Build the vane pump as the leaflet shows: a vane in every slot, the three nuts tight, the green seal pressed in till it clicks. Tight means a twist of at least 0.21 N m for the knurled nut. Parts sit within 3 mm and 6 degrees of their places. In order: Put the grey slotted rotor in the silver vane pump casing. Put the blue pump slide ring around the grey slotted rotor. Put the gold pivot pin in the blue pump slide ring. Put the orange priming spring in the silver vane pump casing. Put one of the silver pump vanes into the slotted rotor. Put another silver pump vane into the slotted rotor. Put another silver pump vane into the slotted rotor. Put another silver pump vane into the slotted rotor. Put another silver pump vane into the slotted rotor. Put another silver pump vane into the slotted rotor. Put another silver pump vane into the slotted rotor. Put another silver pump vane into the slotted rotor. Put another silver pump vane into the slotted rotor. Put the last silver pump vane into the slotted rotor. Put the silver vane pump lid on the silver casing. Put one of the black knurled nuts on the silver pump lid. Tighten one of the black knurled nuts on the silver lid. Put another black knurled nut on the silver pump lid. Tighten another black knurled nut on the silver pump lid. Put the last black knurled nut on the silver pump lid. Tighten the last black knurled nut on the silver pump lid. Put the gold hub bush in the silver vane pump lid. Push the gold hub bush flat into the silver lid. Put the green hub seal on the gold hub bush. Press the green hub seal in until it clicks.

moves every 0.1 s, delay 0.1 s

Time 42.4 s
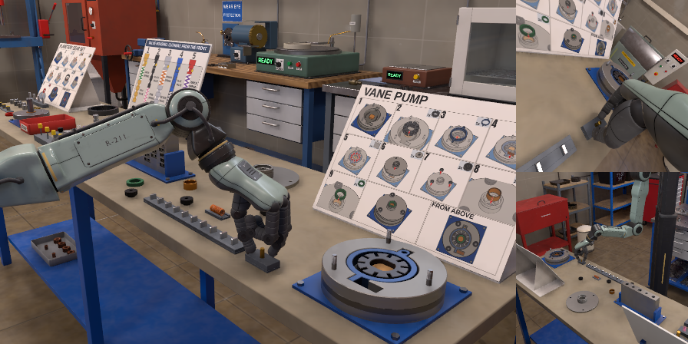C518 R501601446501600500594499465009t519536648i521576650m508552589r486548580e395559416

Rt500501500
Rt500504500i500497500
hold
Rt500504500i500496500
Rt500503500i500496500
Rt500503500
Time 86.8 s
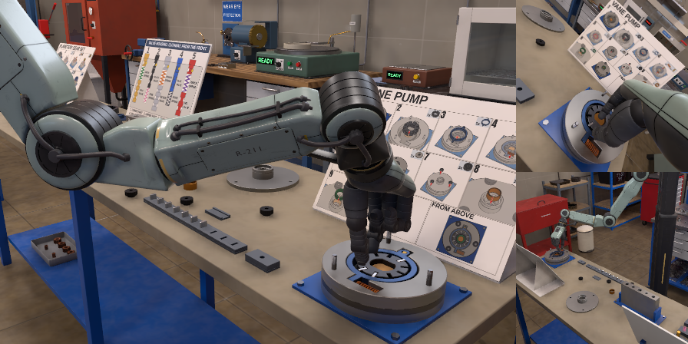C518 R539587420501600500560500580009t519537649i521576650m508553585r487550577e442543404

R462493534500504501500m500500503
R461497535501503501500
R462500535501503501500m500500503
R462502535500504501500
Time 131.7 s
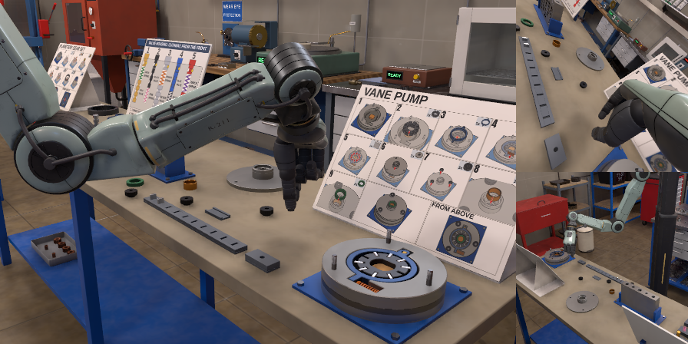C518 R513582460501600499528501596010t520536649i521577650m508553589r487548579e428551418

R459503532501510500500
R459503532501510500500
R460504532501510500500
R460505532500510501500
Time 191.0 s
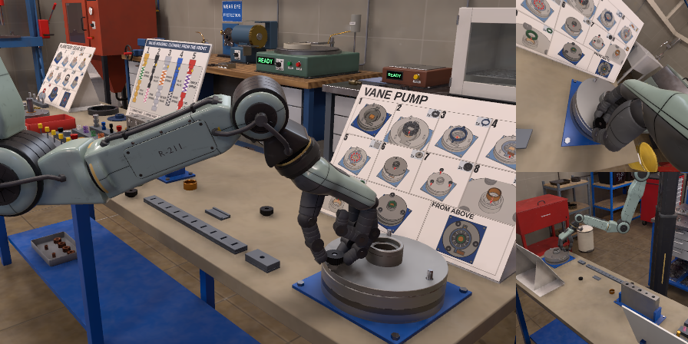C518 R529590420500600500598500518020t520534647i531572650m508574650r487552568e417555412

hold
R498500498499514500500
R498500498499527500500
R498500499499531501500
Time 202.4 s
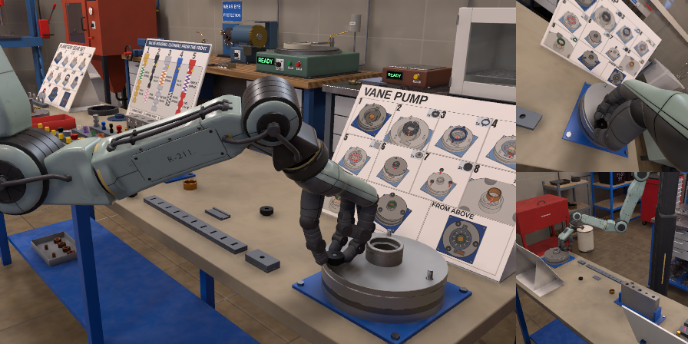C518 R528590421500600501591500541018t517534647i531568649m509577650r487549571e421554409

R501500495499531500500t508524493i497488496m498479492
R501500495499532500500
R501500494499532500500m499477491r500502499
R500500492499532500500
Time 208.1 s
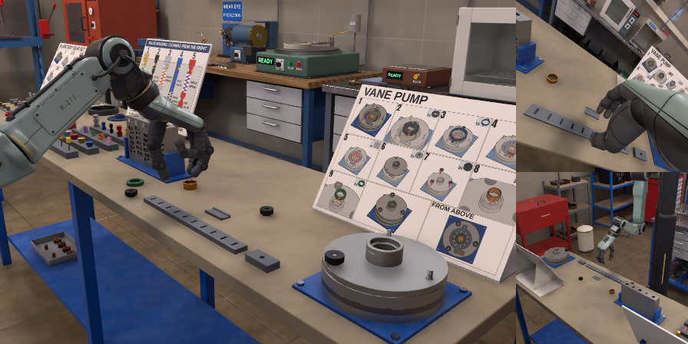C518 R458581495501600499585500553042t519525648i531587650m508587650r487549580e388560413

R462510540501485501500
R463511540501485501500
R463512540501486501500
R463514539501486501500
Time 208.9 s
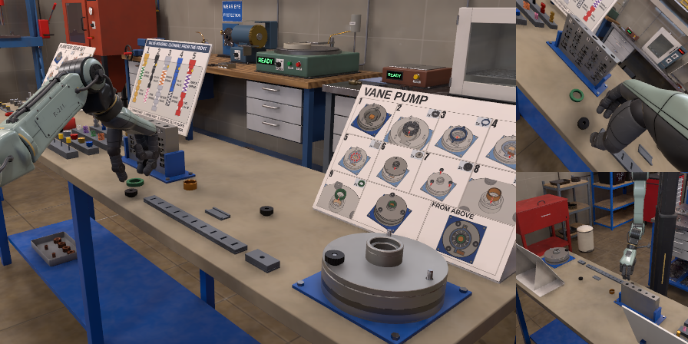C518 R426593528501600499557501582042t519525648i531587650m508587650r487549580e390559421

R493513507
R498505503
hold
hold
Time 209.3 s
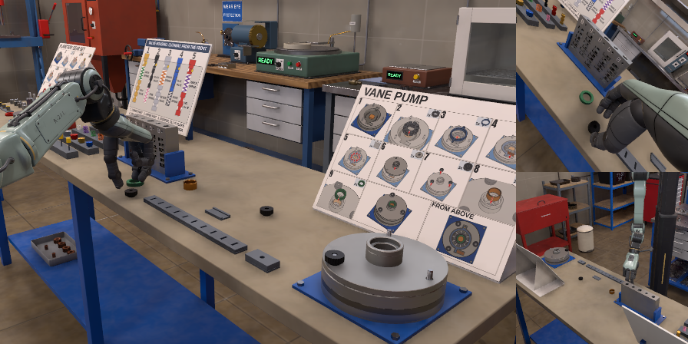C518 R424598531500600499554500584042t519525648i531587650m508587650r487549580e390559422

R501508500
R502516500501500500500
R502517499
R501514499
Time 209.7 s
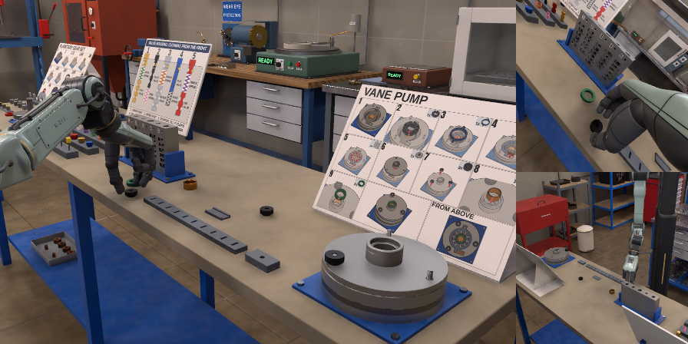C518 R424602531500600500554500584042t519525648i531587650m508587650r487549580e390559422

R500508500
hold
hold
Ri500498500m500499500
Rt500504500i500494500m500496500
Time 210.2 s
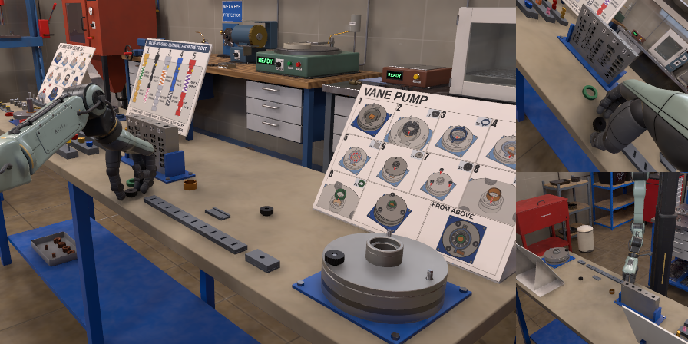C518 R424605531500600500554500584042t519525648i531587650m508587650r487549580e389559421

Rm500496500
Ri500494500m500495500
Rt500503500i500494500m500495500
Rt500503500i500494500
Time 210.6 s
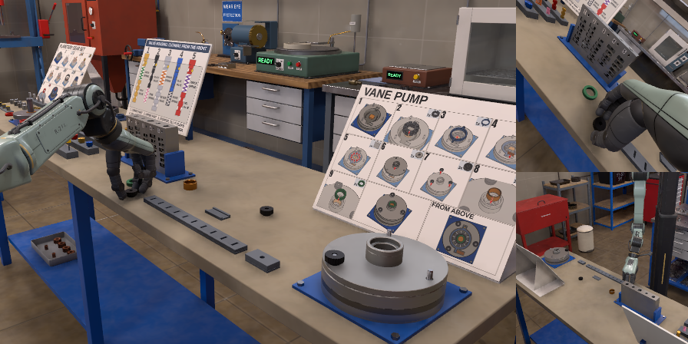C518 R424605531500600500554500584033t519529648i531580650m508582650r487549580e389559421

Rt500503500i500494499m500495500
Rt500504500i500494499m500495500
Rt500504500i500495500
Rt500499500i500501500m500495500
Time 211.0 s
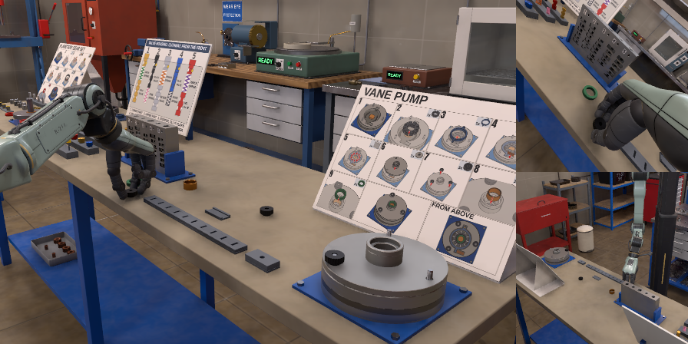C518 R424605531500600500554500584024t519531649i531574650m508576650r487549580e389559421

Rt500499500m500495500
Rt500503499i499497499m500500499
Rt501509499i499495500m500500499r500500498
Rr500500496
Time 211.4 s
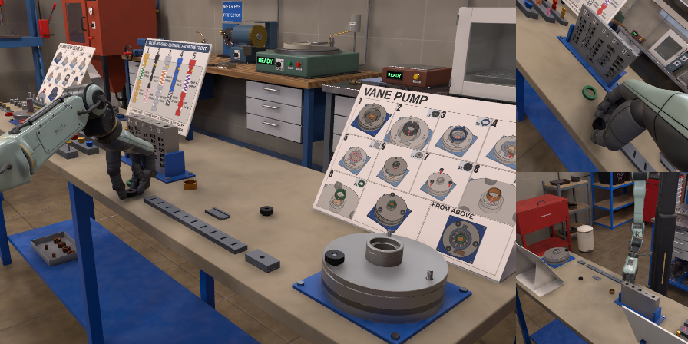C518 R424605531500600500554500584023t519531649i531573650m508574650r487549580e389559421

R501498499t500507499i500497499
R504490496i500496498m500497499r500500496
R510481491t501507498i499495498r500500497
R521477481r500500497
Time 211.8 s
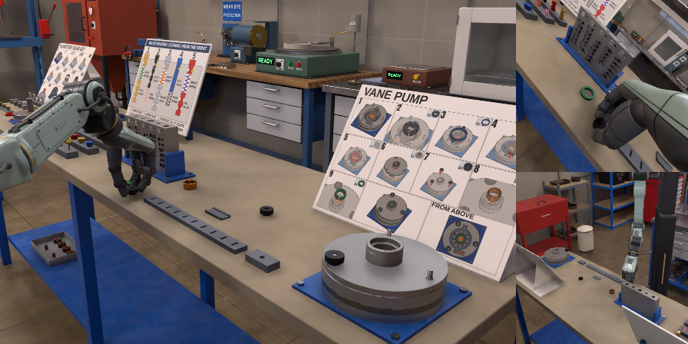C518 R426602530500600500554500584022t519532649i531573650m508575650r487549575e389559420

R531476473t501508498r500501497
R536479468t501509499i499494499r500501497
R538483466t501510498i499494498m499496498r500501497
R539486465i499493498r500501497
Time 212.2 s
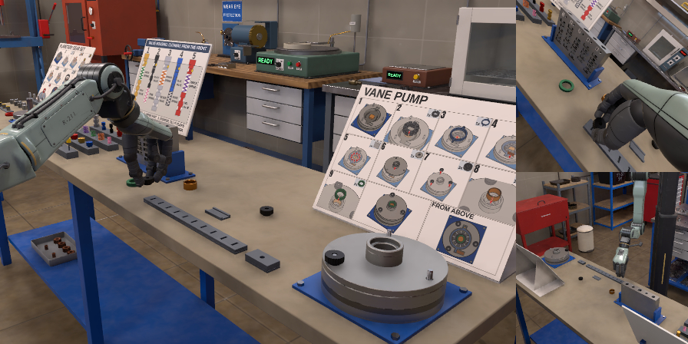C518 R440592517500600501554499584022t519533649i531573650m508574650r487550571e389560417

R540487465499501499500
R540488465r500501498
R540489465
R540491465
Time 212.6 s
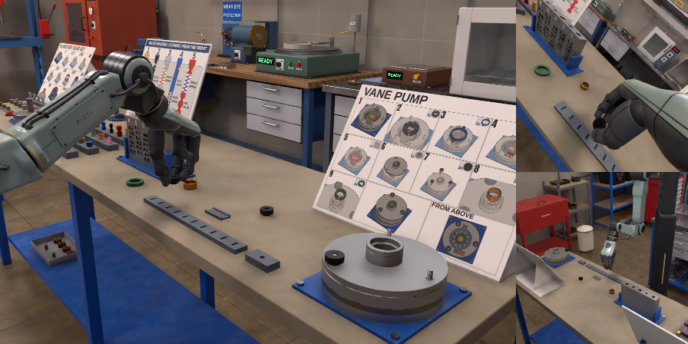C518 R457586502500600501555499584021t519533649i531573650m508574649r487551568e389560415

R540491465499501500500
R541491465
R541492464
R540493464
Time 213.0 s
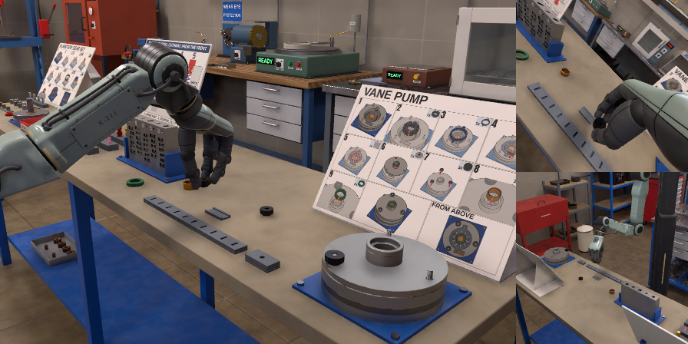C518 R475583486500600501555499583021t519533649i531573650m508574649r487551568e394559417

R540493464
R541493465
R541494465
R540495464499501500500
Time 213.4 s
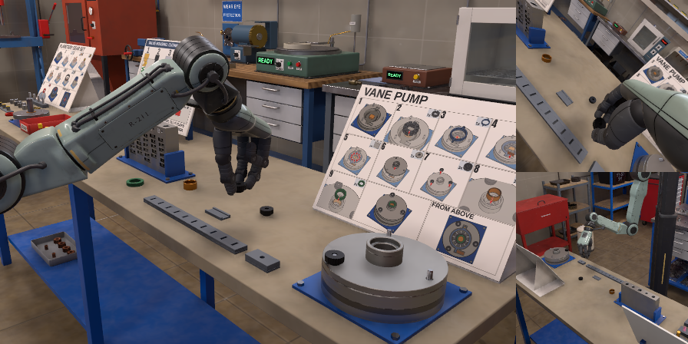C518 R493580470500600501555499583021t519533649i531573650m508574649r487551568e404558418

R540495464
R540496464
R540496464
R540497465m500497500r499501500
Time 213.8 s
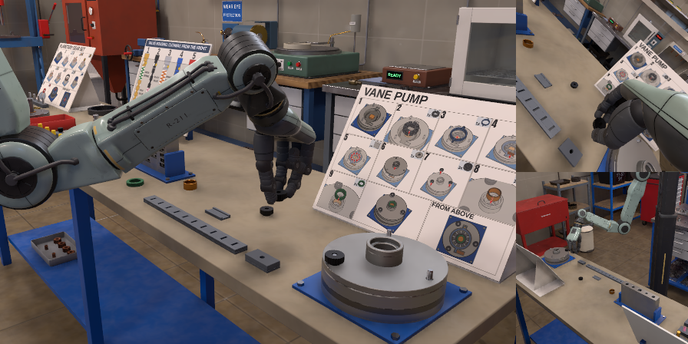C518 R511578453500600501556500583021t519533649i531573650m508574649r487551568e418555416

R541497465499501499500
R541498464
R540499463
R540500464
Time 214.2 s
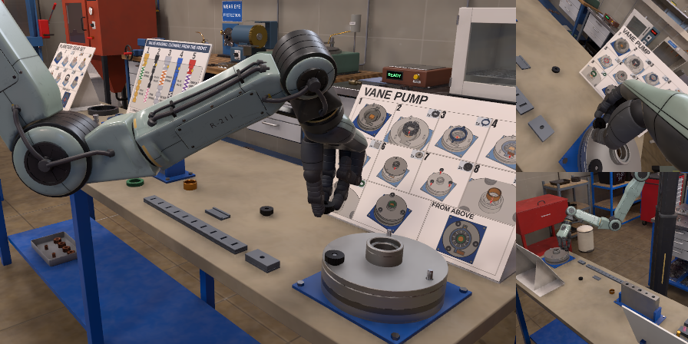C518 R529577437500600500556500583021t519533649i531573650m508574650r486552568e433549412

R540501465
R540502465
R539504465
R535507469500501499500
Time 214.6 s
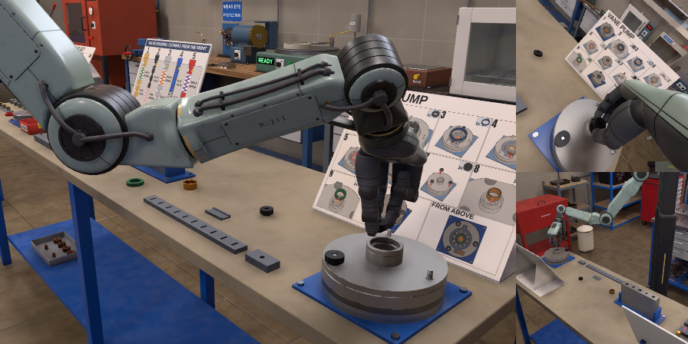C518 R547578421499600500556500583021t519533649i531573650m508574650r486552568e449539405

R530510473
R524512479499501499500
R516515487
R508513493
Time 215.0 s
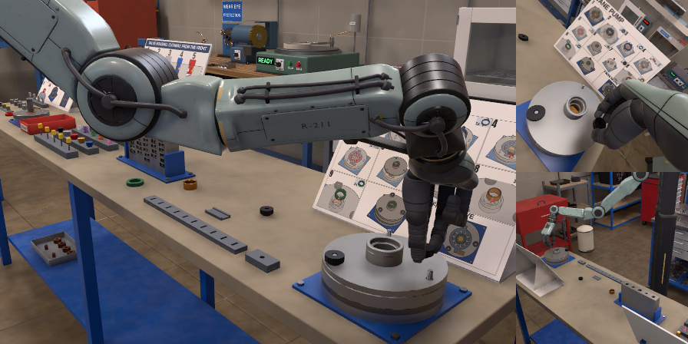C518 R559583410499600500557500582021t519533649i531573650m508574650r486552568e461526398

hold
hold
hold
hold
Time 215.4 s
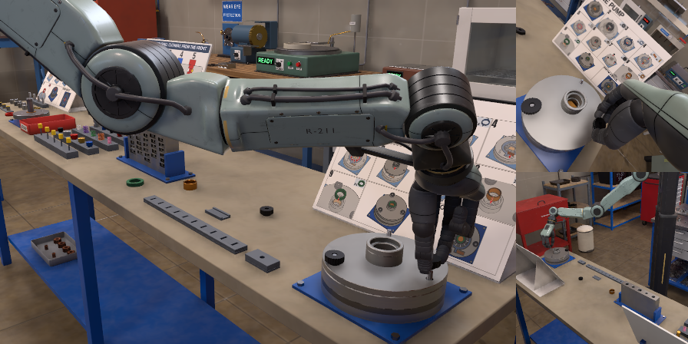C518 R560585409500600500557500582021t519533649i531573650m508574650r486552568e463524397

R502504501
R503508501
R501509501
R500507501500503499500
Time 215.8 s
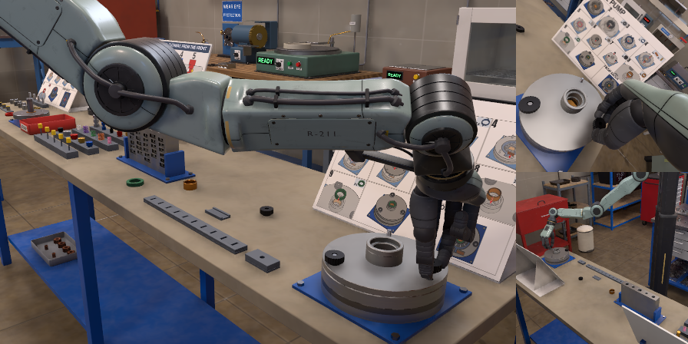C518 R561588409500600500557500582021t519533649i531572650m508574650r486552568e464523397

R500504501500513499500
R501501501500523500500
R501501500500528500500
R501501500500531499500
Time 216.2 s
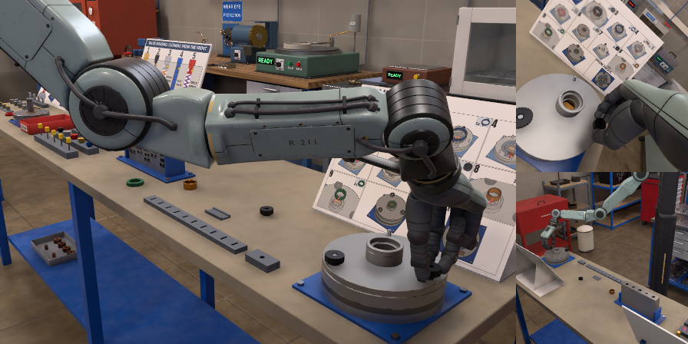C518 R561589409500600500575500566021t518532649i531571650m508573650r486552568e458529399

R501501500500525499500
R500501500500512500500
hold
Rt504511498
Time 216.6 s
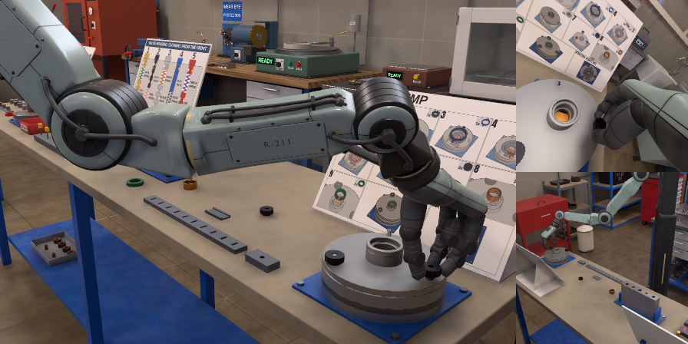C518 R561589409500600500591500542021t518532649i531571650m508574650r486552568e451537403

hold
Rt502505499i499497499m500499499
Rt499500500i500499500m500499500
Rt499499500i500501500m500501500
hold
Rt500499500i500501500m500502500
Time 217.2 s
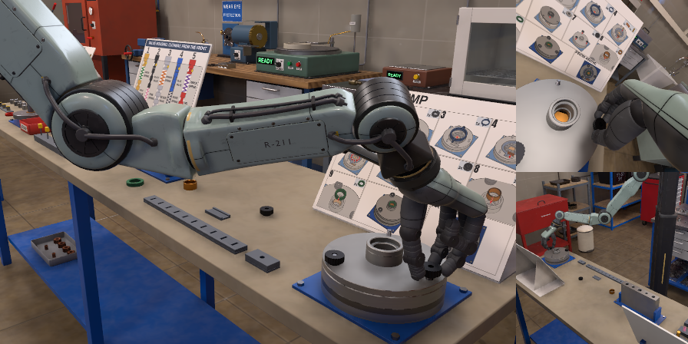C518 R561589409500600500591500542024t518530649i531573650m508575650r486552568e451537403

Ri500502500m500502500
Rt500495500i500506500m500506500r500500501
Rt501493500i500512500m500510500r500498505
Rt501492500i500513500m500511500r501497508
Rt501496500r501497508
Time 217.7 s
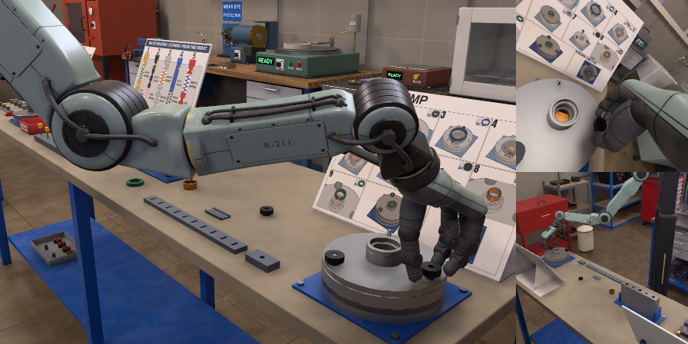C518 R561590409500600500591500542038t518525649i531581650m508583650r486550571e451537403

Rt501499500r500499506
Rt501502500r500500504
R500500500500493500500
R500500500500480500500r500500502
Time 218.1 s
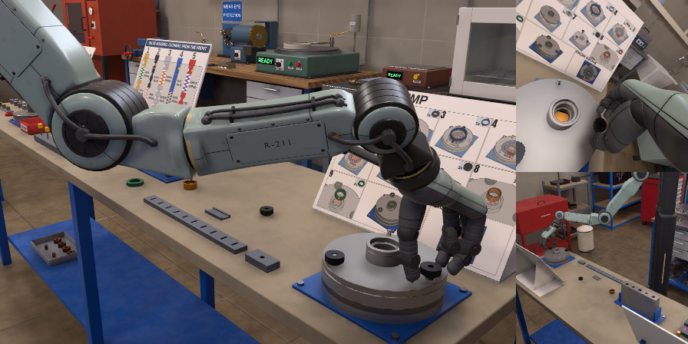C518 R561590409500600500590500544045t519523649i531588650m508588650r486549578e451537403

R500500500500471500500
R501499499500470500500
R501499501500473500500
R504499507500484500500
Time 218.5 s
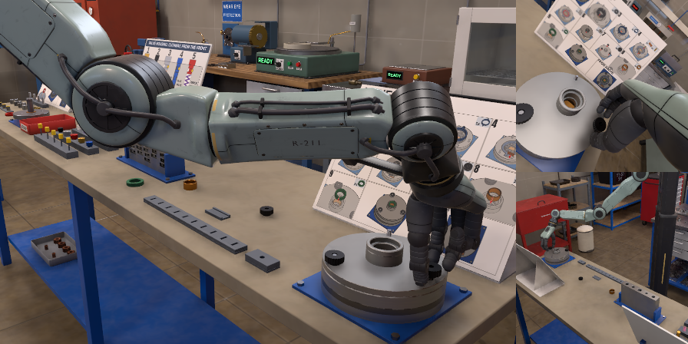C518 R562590409501600499565500576044t519524649i531588650m508588650r486549580e459528399

R507500511
R505500509
R502500504501500500500
Rt501507499
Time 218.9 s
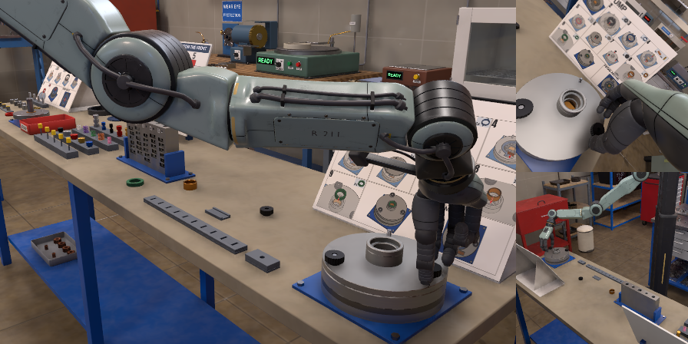C518 R563590412500600499558500582051t519518649i531588650m508588650r486549580e466521399

R501500502t501509499
R500500503t501510499
R497500509t501511499
R495500516t501512499
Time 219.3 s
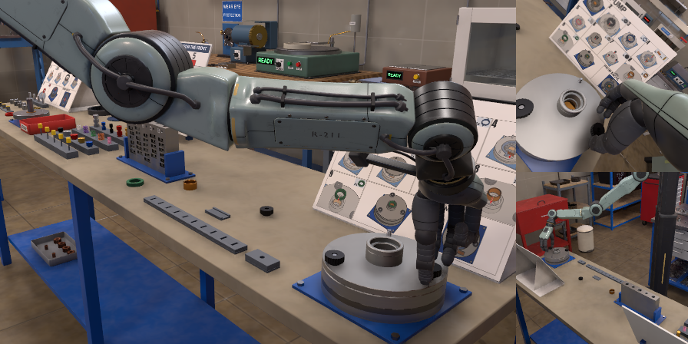C518 R563590412500600500557500582051t518518649i531588650m508588650r486549580e466521398

R501500521t502514499
R510500522t501516498
R519500515t498517498
R521501506t496508498
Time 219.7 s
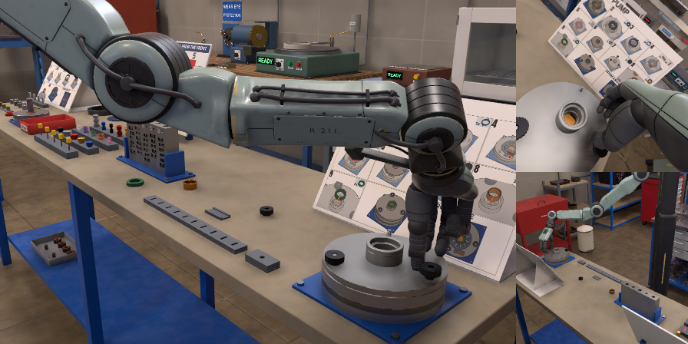C518 R564590420500600500557500582040t522529648i531588650m508588650r486549580e465522402

R516500494t499496501
R509498483t499492501
R502498479t500492501
R494500480t500493501
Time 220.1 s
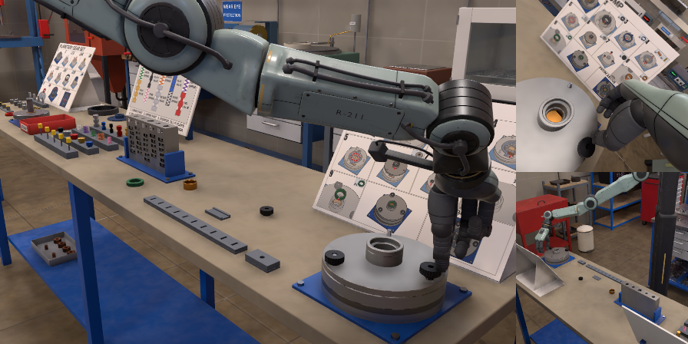C518 R571589416500600500557500582037t520531648i531588650m508588650r486549580e475508400

R487503484t500490501
R480503492t502488502
R478503503t505488502
R481502513t509492502
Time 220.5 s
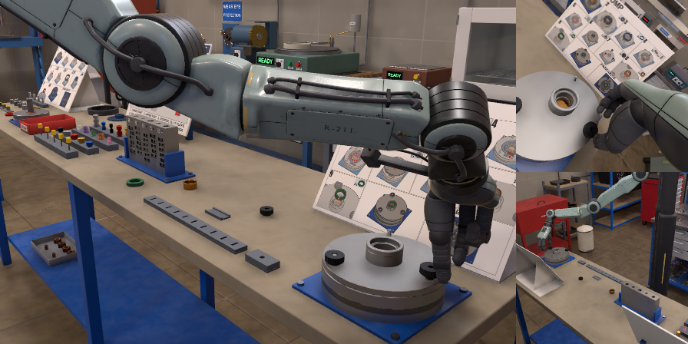C518 R566590411501600500557499582046t513522648i531588650m508588650r486549580e469516398

R490501520t509499501
R502501523t507504500
R512501520t504508499
R518500511t501511499
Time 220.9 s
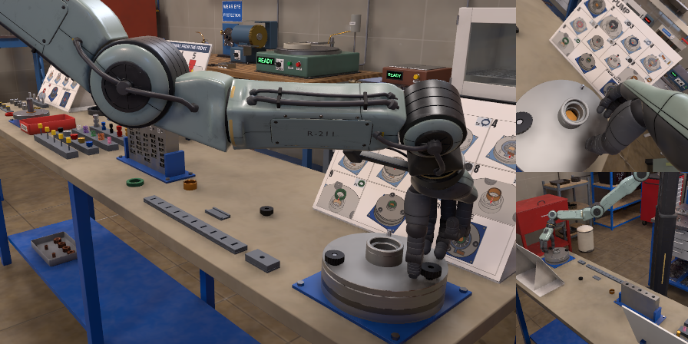C518 R563590419500600500558500582055t525513650i531588650m508588650r486549580e464523401

R519500504t497511499
R515499494t494508499
R510499484t493505499
R502500478t493501500
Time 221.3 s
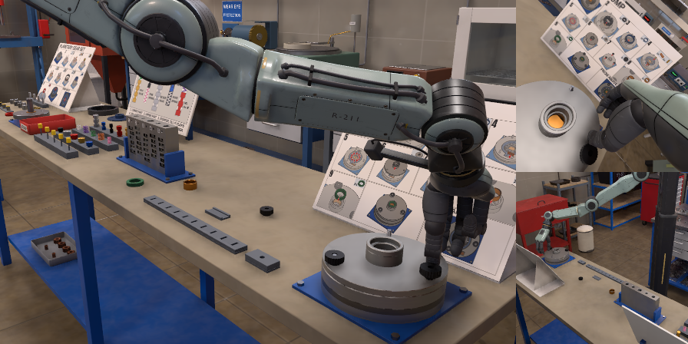C518 R570590419500600500558500582040t525528648i531588650m508588650r486549580e474511402

R493500479t493496501
R486502484t496492501
R482503492t499489502
R480503502t503488502
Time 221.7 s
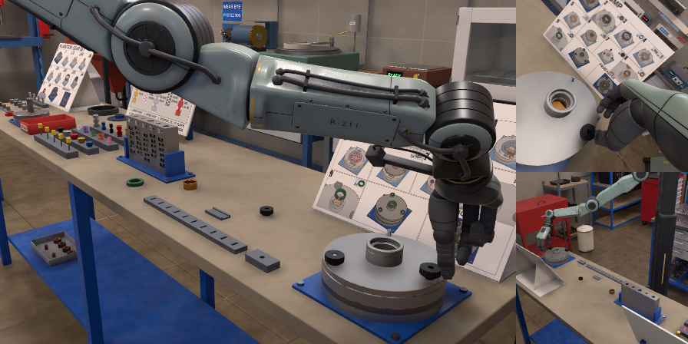C518 R568590411501600500558499582037t513531647i531588650m508588650r486549580e472512398

R481502512t507491502
R488502520t510496501
R500502523t511503501
R510502522t509510500
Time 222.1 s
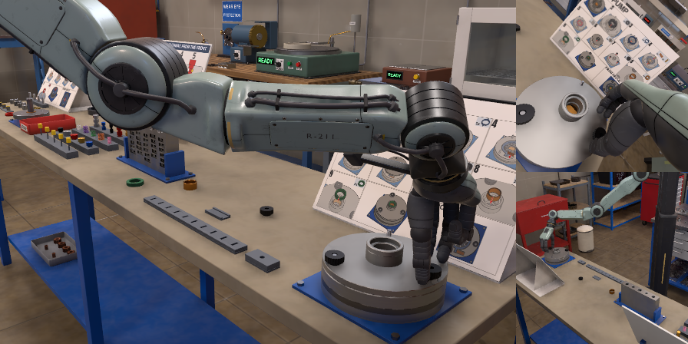C518 R562590415501600500557500582058t517511649i531588650m508588650r486549580e464524400

R517500514t504515499
R520500506t498516499
R516500495t495511499
R509500485t494502500
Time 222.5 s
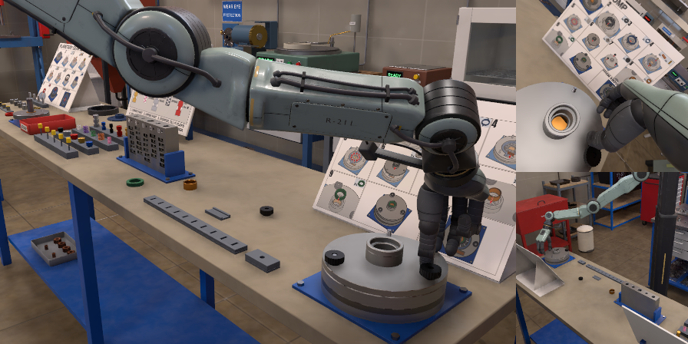C518 R569590421500600500558500582043t525525649i531588650m508588650r486549580e471514402

R502500480t495498500
R495500480
R489502482t496490501
R483503489t499487502
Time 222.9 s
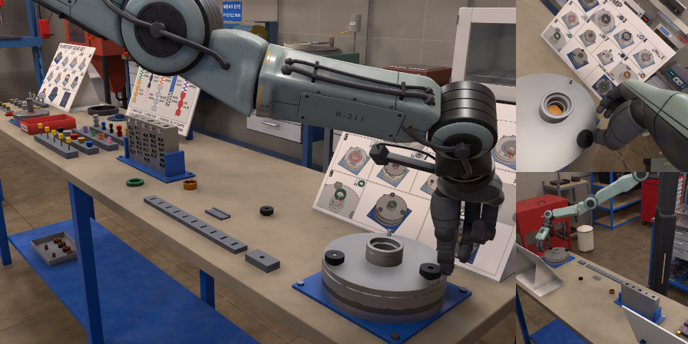C518 R570590413501600500557499582035t517534647i531588650m508588650r486549580e475508399

R480502499t502486502
R481502509t506490501
R485502518t508496500
R496502522t508501500
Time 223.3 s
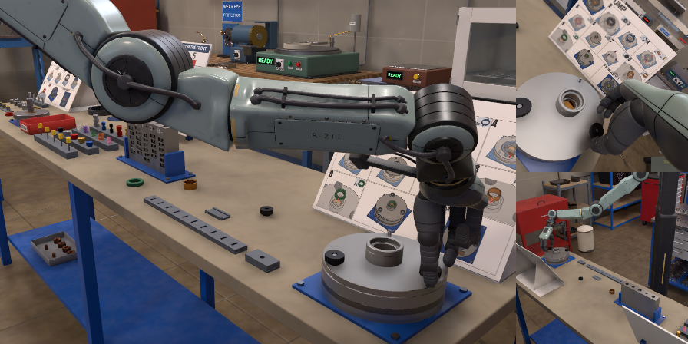C518 R563590413501600500558499582053t515515649i531588650m508588650r486549580e466521399

R507501522t507506500
R515500516t503511500
R518501509t499514500
R518501501t497512499
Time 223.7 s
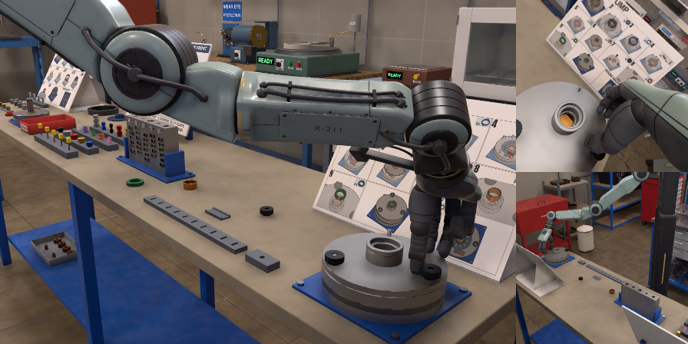C518 R566590420500600500558500582052t528517649i531587650m508588650r486549580e467520402

R513500491t491511499
R507500482t493506499
R499500480t494502500
R492500482t494497500
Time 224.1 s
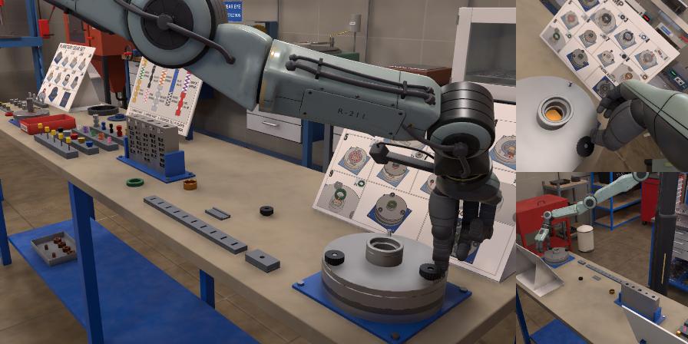C518 R571590416500600500558500582036t521532647i531588650m508588650r486549580e476506400

R487502486t497493501
R484503494t500490502
R481502502t503488502
R480502511t505490502
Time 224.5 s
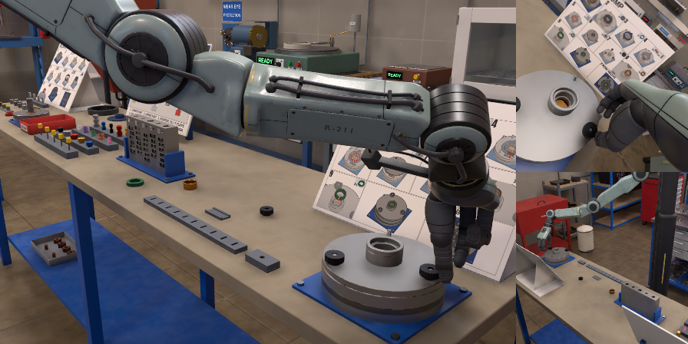C518 R567590411501600500557499582040t510528648i531588650m508588650r486549580e470515398

R484502519t508495501
R496501524t511502501
R508501524t511508500
R516501516t507513499
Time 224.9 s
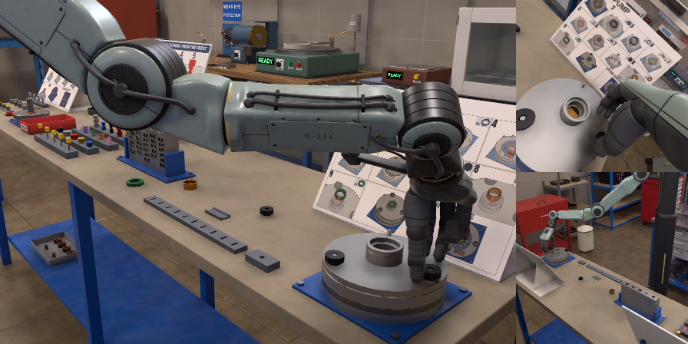C518 R562590418501600500558500582058t521511649i531588650m508588650r486549580e464524401

R519501508t501515499
R518500501t498512499
R511500495t496506499i500501500
R505500490t495500500
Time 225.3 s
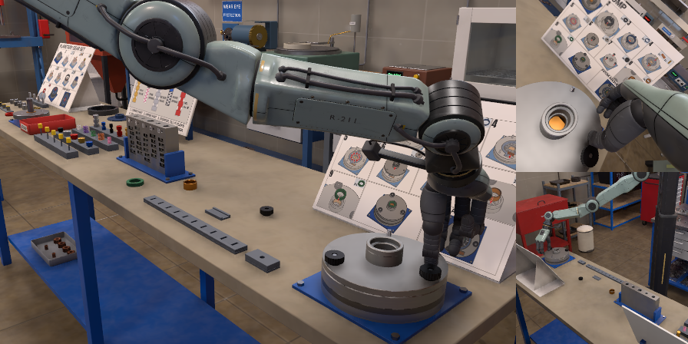C518 R570590420500600500558500582042t524527648i531588650m508588650r486549580e473512402

R504500488t496497500
R503500488t496495501e516467492
R500501489t497494501e503491494
R496502490t498493501e488522496
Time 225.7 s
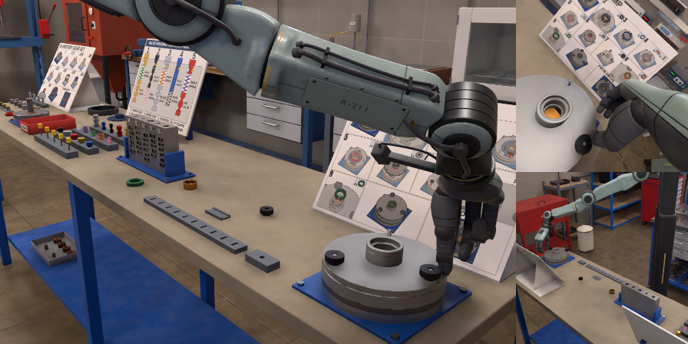C518 R571590416501600500558500582040t519528648i531588650m508588650r486549580e479500399

R493501490t500493501e482530497
R491501490
R490501493t502493501
R487501499t503495500
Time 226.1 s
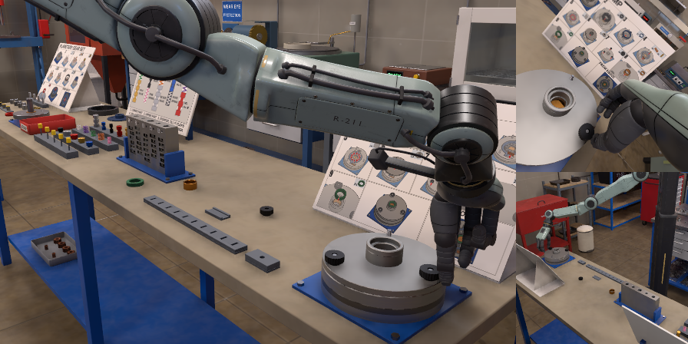C518 R569590411501600500557500582046t516523649i531588650m508588650r486549580e474509397

R484500504t504498500
R487500505t505501500
Rt505504500
R498501502t505506500
